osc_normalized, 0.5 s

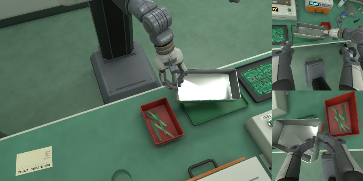R 694 32 995, 41 20 -89, -8 -96 -25, 0, tips 0 -9 145, 12 7 146, -12 7 146. L 560 187 1222, 49 -32 -81, -19 -95 26, 126, tips 0 75 145, 12 -74 147, -12 -74 147. Camera 1009 -219 1614, -48 15 -87, 34 94 -2

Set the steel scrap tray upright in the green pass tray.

[0.202, 0.233, -0.120, -0.060, -0.379, 0.256, 1.00, 0.000, 0.000, 0.000, 0.000, 0.000, 0.000, 0.000, 0.000, -0.008, 0.000, 0.000, 0.000, 0.000, 0.000, 0.000, -1.00, 0.000, 0.000, 0.000, 0.000, 0.000, 0.000, 0.000, 0.000, 0.000]
